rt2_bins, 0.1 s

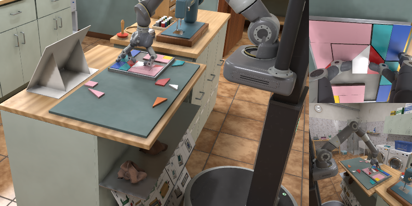R 651 -19 40, 6 1 -100, 99 12 6, 43, tips 0 -34 158, 30 110 168, 0 32 160, -30 110 168. Base. Camera -215 1496 756, 40 -78 -48, -88 -48 5

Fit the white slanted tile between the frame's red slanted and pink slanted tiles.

0 128 127 129 128 128 128 181 128 128 128 128 128 128 128 128 128 128 128 128 128 128 128
